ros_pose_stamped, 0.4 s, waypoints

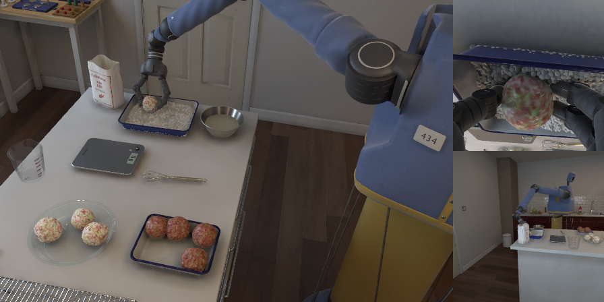R -9 -1089 943, 50 25 -83, -46 89 -1, 53, tips 0 -39 177, 15 36 178, -15 38 178. Base. Camera 1088 -60 1890, -67 -40 -62, -55 83 6
pose: {position: {x: -0.0088, y: -1.0888, z: 0.9431}, orientation: {x: -0.226, y: 0.929, z: 0.065, w: 0.286}}
gripper: {position: 0.0531}
thumb: {thumb_x: 0.0000, thumb_y: -0.0388, thumb_z: 0.1766}
index: {index_x: 0.0152, index_y: 0.0359, index_z: 0.1779}
middle: {middle_x: -0.0152, middle_y: 0.0379, middle_z: 0.1782}
base: {forward: 0.0000, left: 0.0000, turn_left: 0.000}

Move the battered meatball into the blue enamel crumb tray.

pose: {position: {x: -0.0143, y: -1.0890, z: 0.9421}, orientation: {x: -0.205, y: 0.903, z: 0.078, w: 0.369}}
gripper: {position: 0.0391}
thumb: {thumb_x: 0.0000, thumb_y: -0.0346, thumb_z: 0.1760}
index: {index_x: 0.0152, index_y: 0.0353, index_z: 0.1773}
middle: {middle_x: -0.0152, middle_y: 0.0343, middle_z: 0.1776}
